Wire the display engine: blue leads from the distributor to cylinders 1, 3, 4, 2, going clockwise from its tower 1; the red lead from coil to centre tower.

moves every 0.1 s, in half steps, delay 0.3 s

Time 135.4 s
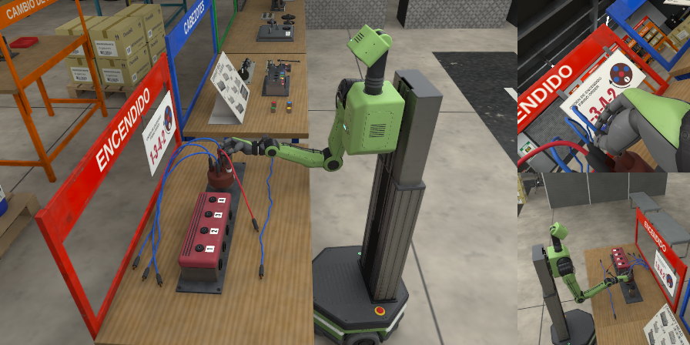C536 R452739613423506436436484576009t516534624i526557626m504558626r487554621e574764629

R501500506
R499502506
R496502500
R494502497
R493500493
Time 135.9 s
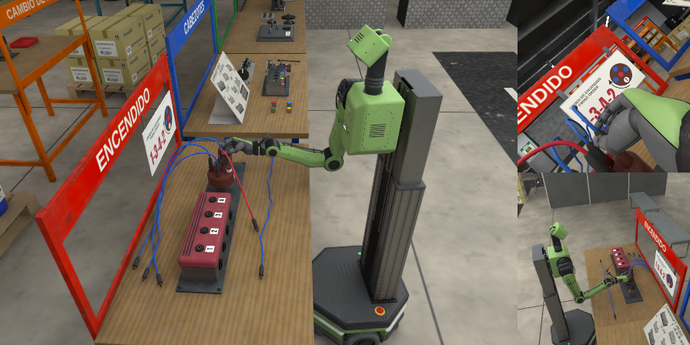C536 R453739614423505436436484576009t516534624i526557626m504557626r487553621e575764630

R493498493
R494500497
R494500501500500500500
R496500502
R498500504
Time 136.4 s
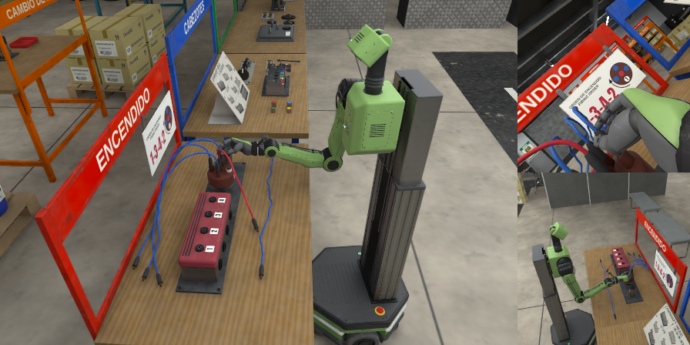C536 R451739613423506437436484576009t517534624i526557626m504557626r487552621e574764629

R502500502
R506500497
R504504498
R502506498
hold
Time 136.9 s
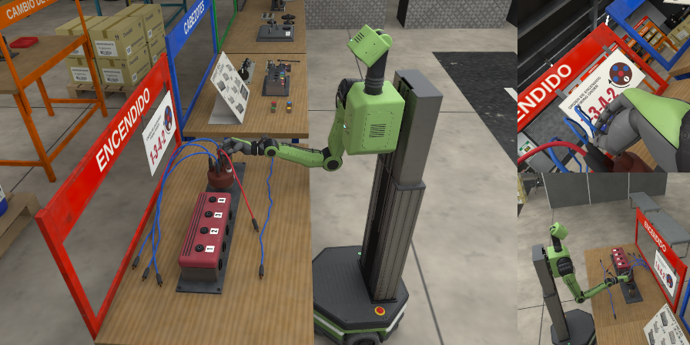C536 R452739613423506437436484576009t517533624i526557626m504557626r487552621e574764629

R500506500
hold
hold
hold
hold
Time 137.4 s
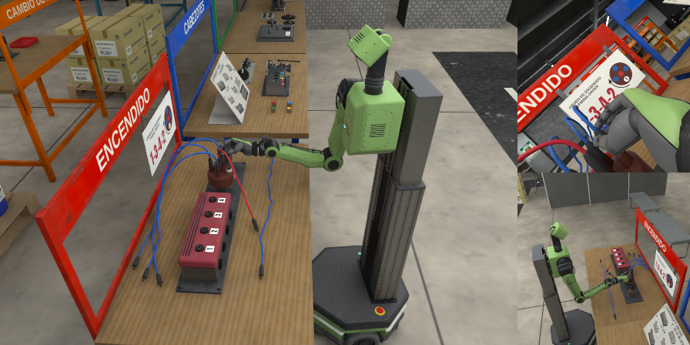C536 R452740613423506436436484575009t517534624i526557626m504557626r487553621e574764629

R500512498t503540480i493476489m501487494r501496498
R502520498502500498500t504542478i493475488m501486493
R500530498502500496500
R500534498501500494500t504541478i495472487
R500540498501500492500t504541478
R502544498501500490500
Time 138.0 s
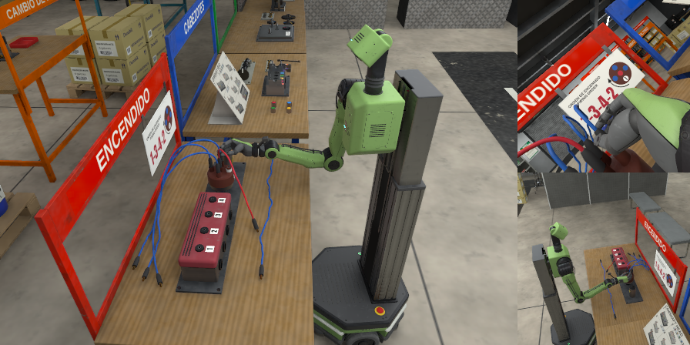C536 R452742613423506437437483575008t518536624i523559627m503558626r488553621e575764629

R500538496501500490500
R497538494
R495536494
R491536495
R492536499
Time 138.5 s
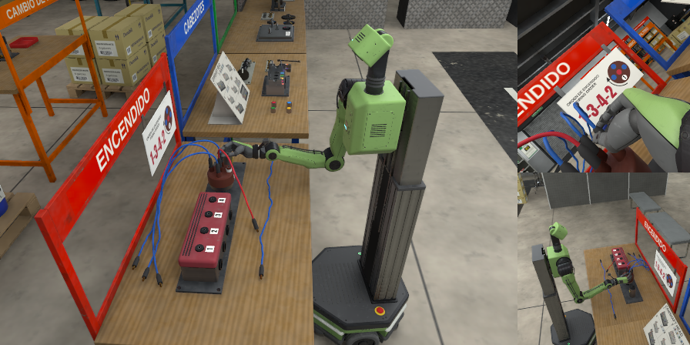C536 R453744613423507437437483575008t520537624i523561627m503559627r488554621e575764629

R494536501
R496536500
R498534500
R498520498499500494500
R496506496498500496500
